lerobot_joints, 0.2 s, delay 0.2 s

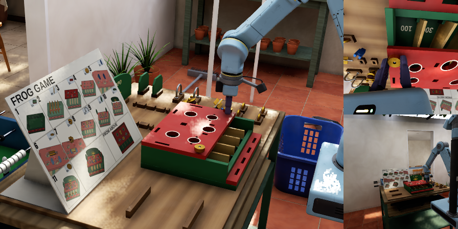R joints -11 20 -2 121 -11 45 -19, 464 65 112, 0 0 -100, -28 96 0, 25. Torso joints 532. Camera 147 1438 730, 31 -85 -42, -93 -36 5
{"j1.pos": -10.8, "j2.pos": 20.1, "j3.pos": -1.7, "j4.pos": 120.9, "j5.pos": -11.3, "j6.pos": 45.4, "j7.pos": -19.1, "grip.pos": 35, "t1.pos": 532.4}

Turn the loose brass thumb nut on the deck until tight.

{"j1.pos": -21.3, "j2.pos": 21.7, "j3.pos": -15.3, "j4.pos": 119.1, "j5.pos": -3.5, "j6.pos": 46.3, "j7.pos": 24.6, "grip.pos": 0, "t1.pos": 532.3}
